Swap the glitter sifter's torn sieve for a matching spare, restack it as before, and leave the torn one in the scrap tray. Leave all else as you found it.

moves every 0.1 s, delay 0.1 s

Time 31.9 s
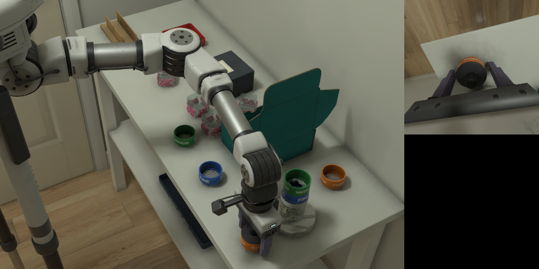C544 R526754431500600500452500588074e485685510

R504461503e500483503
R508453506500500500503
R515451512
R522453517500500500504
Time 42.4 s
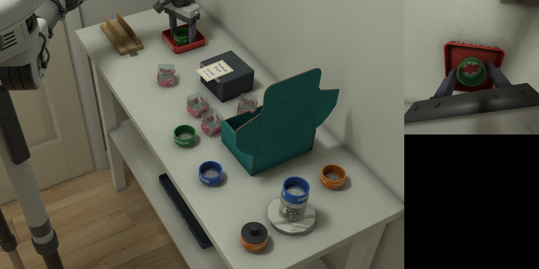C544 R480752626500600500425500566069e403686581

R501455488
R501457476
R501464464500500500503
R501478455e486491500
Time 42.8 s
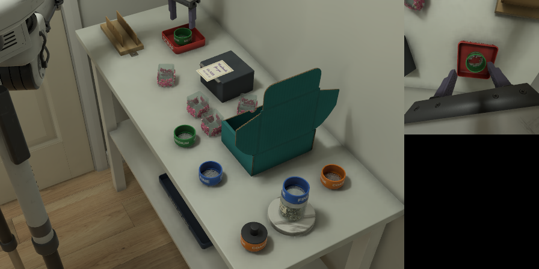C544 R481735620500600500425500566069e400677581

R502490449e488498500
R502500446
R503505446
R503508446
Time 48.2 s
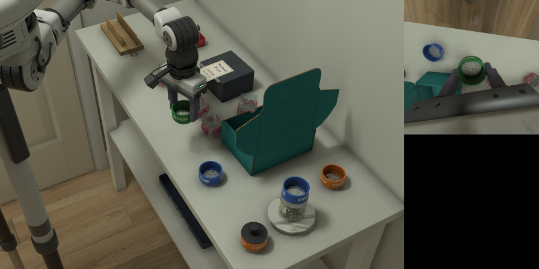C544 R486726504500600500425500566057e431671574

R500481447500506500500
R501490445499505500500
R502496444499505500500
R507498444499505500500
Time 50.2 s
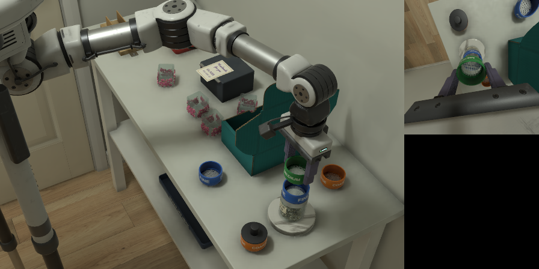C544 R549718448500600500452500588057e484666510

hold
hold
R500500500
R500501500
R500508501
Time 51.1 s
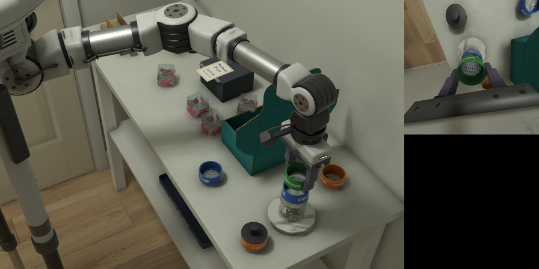C544 R550724449500600500452500588057e485669510

R500509500
R500509500
R500508500
R500505500
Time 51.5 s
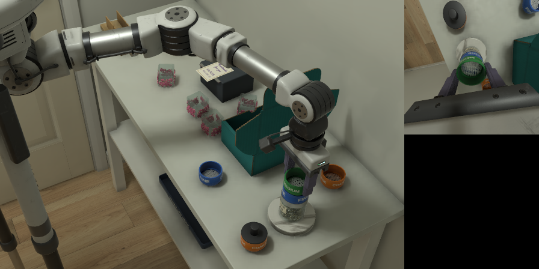C544 R550728449500600501452500588057e485671511

hold
hold
R500501499499500500523
hold
hold
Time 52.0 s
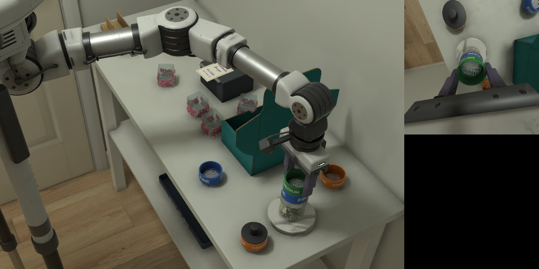C544 R550729449500600500452500587057e485671511

hold
R500500500
hold
R499493500
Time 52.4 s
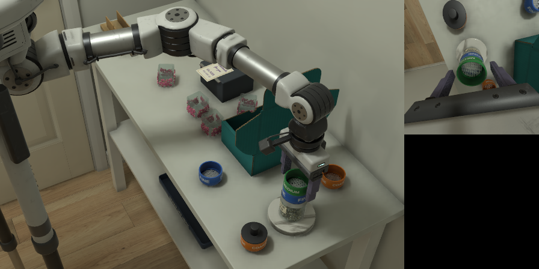C544 R550729449500600500452500588080e485672511

R499482499
R492480494
R479489484
R469504476
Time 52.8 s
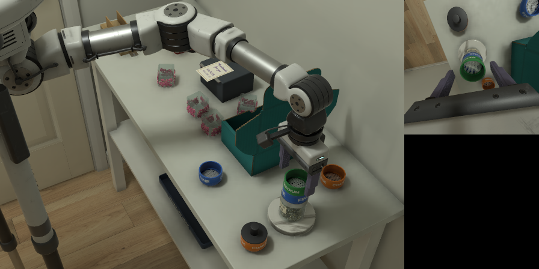C544 R547723447500600500452500588080e485669511

R465520473
R464530473
R466531474
R473528479e502517496
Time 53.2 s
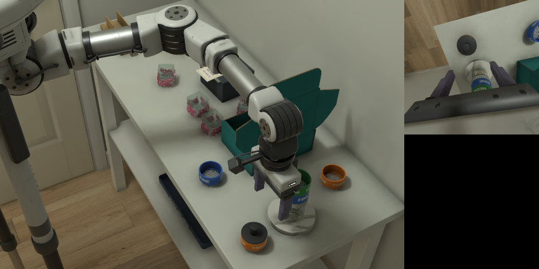C544 R533732436501600500452500588080e485671512

R485524488
R494517496
R499508499
hold
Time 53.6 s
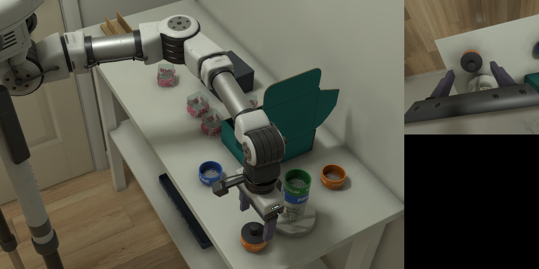C544 R527740431500600500452500588080e485677511

R500500500
hold
R500504500500500500497
R500512500
R500521500
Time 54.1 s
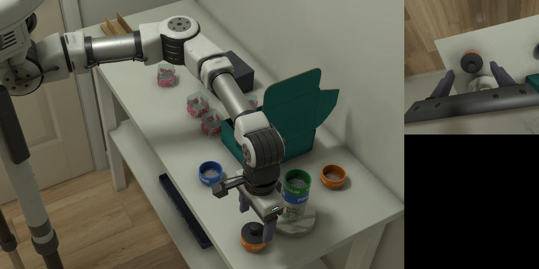C544 R527742431500600500452500588080e485677511

R500527500
R500527500500500500497
R500521500
R500513500
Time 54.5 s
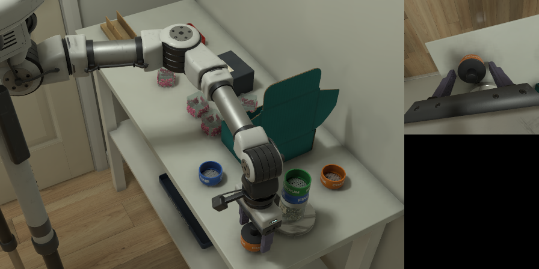C544 R527752431500600500452500588074e485682510

hold
hold
hold
R500500500500500500495
hold
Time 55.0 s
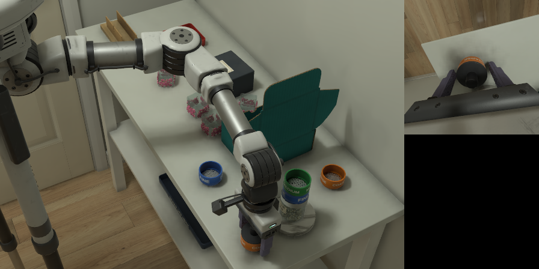C544 R527755431500600500452500588074e485684510

hold
R500500500500500500495
hold
R500500501500500500495
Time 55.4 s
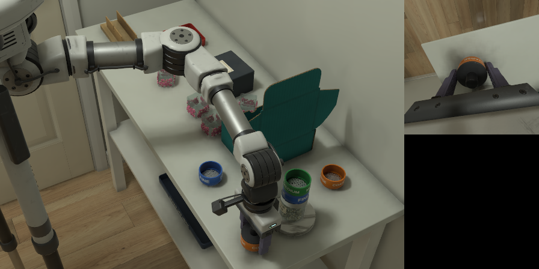C544 R527755431500600500452500588064e485684510

hold
R500500500500500500495
hold
R500500500500500500495
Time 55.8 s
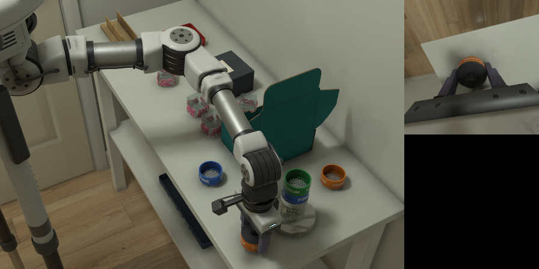C544 R527755431500600500452500588058e485684510

R500493500
R500482500
R500469500
R500457500
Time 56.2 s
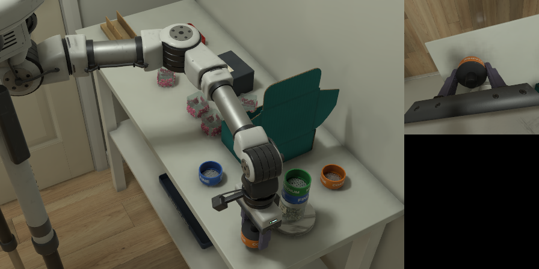C544 R527750431500600500452500588058e485682510

R501450500
R501447501
R507448505
R515451511
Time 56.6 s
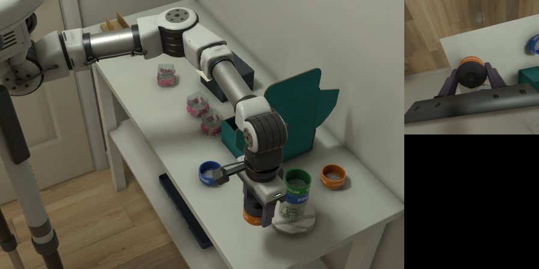C544 R527728432500600500452501588058e485672511

R524460518
R533470525
R537478528
R538483528
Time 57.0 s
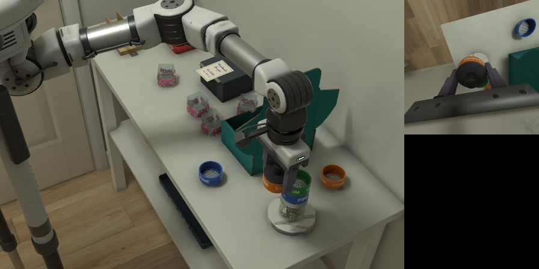C544 R539713440500600499452500588058e484664511

R531492523
R518504514
R508510506
R503506502
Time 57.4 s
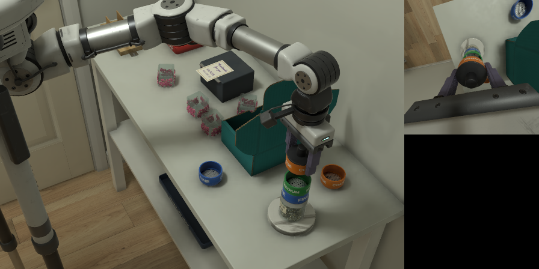C544 R549711449500600500452500588058e484663509

hold
hold
R500508500
R500516500
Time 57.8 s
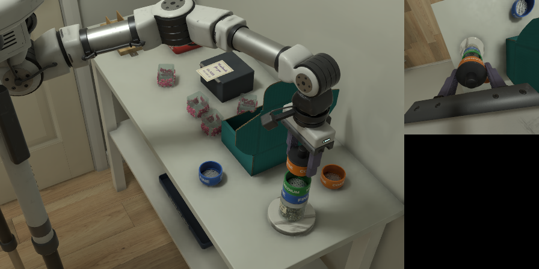C544 R550712449500600500452500588058e484664509

R500518501
R500516501
R500512500
R500510500
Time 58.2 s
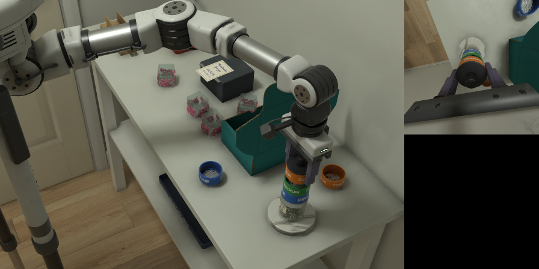C544 R550719449500600500452500588058e484667510

R500509500
R500508500
R500505500
hold
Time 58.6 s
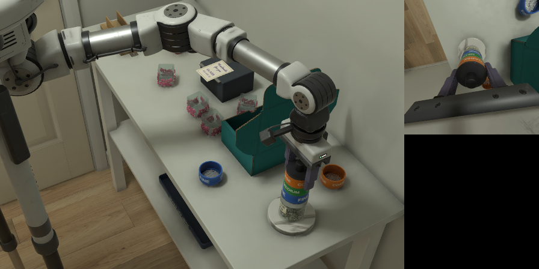C544 R550722449500600500452500588058e485669510

hold
R500502500500500500522
hold
hold
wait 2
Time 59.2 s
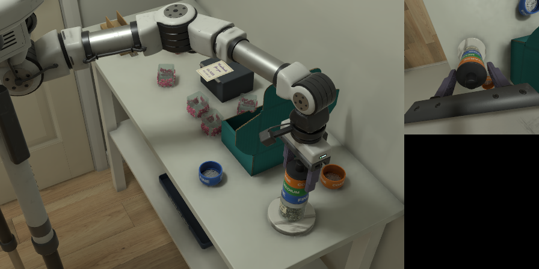C544 R550723449500600500452500588075e485669510

hold
R500493500
R499483500
R494471497
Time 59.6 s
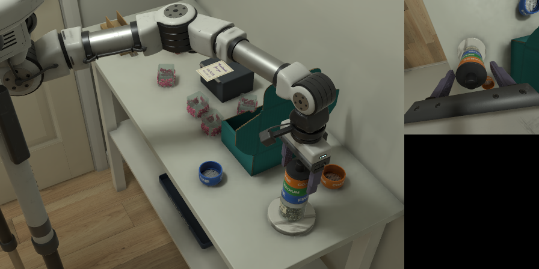C544 R550722449500600500452500588080e485669511

R487463493
R477462487
R467467482
R462473480
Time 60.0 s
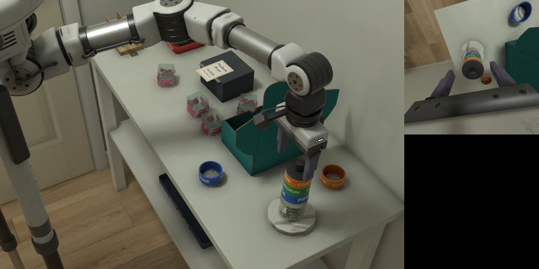C544 R544708446500600500452500587080e483661511

R463476480
R468481483
R477486487
R486492492
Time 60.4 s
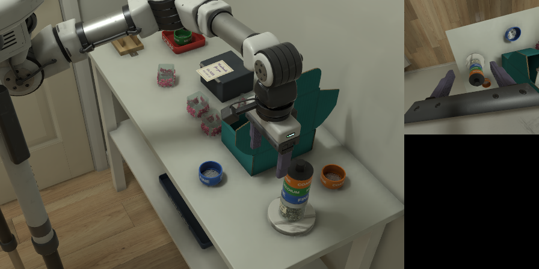C544 R529698438501600500452500587080e481655512

hold
hold
R500500500
hold
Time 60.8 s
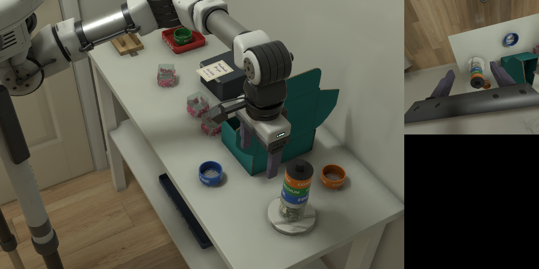C544 R526695436500600500452500588080e481654512

hold
hold
hold
hold
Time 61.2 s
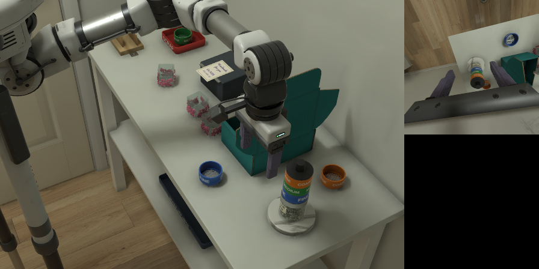C544 R525695436500600500452500588080e481654512

hold
hold
hold
hold
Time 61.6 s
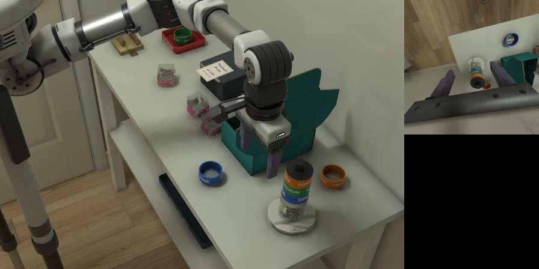C544 R526695436500600500452500588080e481654512

done
